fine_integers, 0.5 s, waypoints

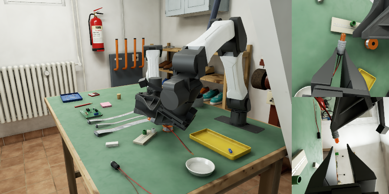R 434 196 107, 84 55 4, -11 9 99, 28. L 452 249 101, 0 -50 -87, -92 -34 20, 15. Camera 870 774 372, -56 -78 -27, -81 59 -3
43406,19564,10673,7312,16076,15534,2788,45176,24906,10095,22319,-14745,3955,1451

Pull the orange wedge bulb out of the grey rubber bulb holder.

45034,20976,9714,7086,16202,15607,2788,45176,24908,10095,22327,-14754,3976,451
